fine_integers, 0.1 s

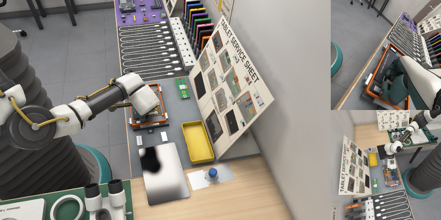R 337 -374 779, 0 0 -100, 63 77 0, 6, tips 17 31 106, 18 62 108, 6 43 74, -10 41 66, -21 39 60. Base. Camera -60 -851 1541, 48 43 -77, 65 -76 -2
33740,-37370,77879,10556,29558,46,632,1745,3126,10603,1829,6186,10770,628,4330,7405,-992,4055,6572,-2088,3913,5950,0,0,0

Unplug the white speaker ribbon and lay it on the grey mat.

33642,-37337,77734,10581,29619,-70,0,1745,3626,10603,1830,5677,10770,572,4318,7394,-998,4061,6595,-2141,3928,5916,-1,-3,0
